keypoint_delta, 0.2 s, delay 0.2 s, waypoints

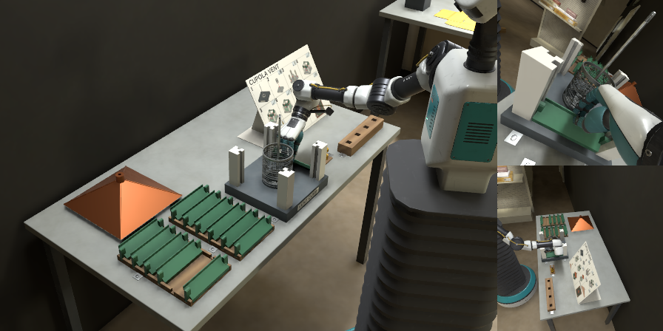R 161 1139 1639, -4 97 -24, -59 -22 -77, 0, tips 15 41 125, 23 56 126, 6 55 126, -10 42 56, -22 41 51. Base. Camera 1222, 0 58 81, 100 -1 0

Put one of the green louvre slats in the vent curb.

R501482504513505514491497485t500490499i500507499m500510499r500499504l500499503 B500500500
